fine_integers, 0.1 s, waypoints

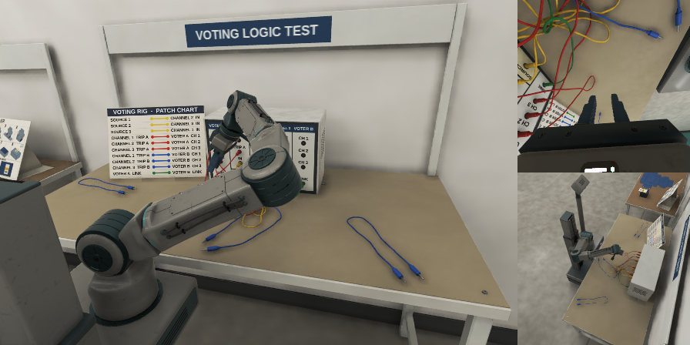R 452 -69 173, 1 49 -87, -100 3 0, 27. Base. Camera -413 -493 544, 88 28 -39, 29 -96 -4
45245,-6908,17344,-19033,19596,5038,2745,0,0,0

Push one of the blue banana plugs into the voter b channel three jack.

41371,-8536,15041,-22885,15808,6026,2745,-30,0,-5
